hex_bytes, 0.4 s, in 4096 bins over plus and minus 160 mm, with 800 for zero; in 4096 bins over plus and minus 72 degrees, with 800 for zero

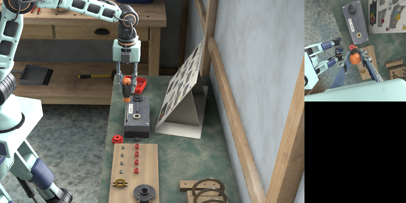R -75 809 1296, -1 100 0, 100 1 -3, 32. Base. Camera 1051, 1 56 83, 100 -3 0

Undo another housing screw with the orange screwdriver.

8077ED7FD8017F9D73FFF800800800
